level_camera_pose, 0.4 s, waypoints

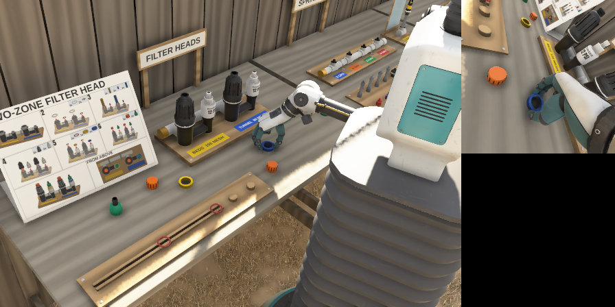R 186 972 1199, 0 100 1, -100 0 -9, 38, tips 15 18 125, 24 71 126, 7 73 125, -10 40 66, -22 39 59. Base. Camera 987, 4 65 76, 100 -6 0
R547743550500600501400500491038t500500500i500500500m500500500r500500500l500500500 B500500500

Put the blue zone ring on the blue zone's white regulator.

R546740550500600501400500491021t501514498i499495499m499493498r500500495l501500497
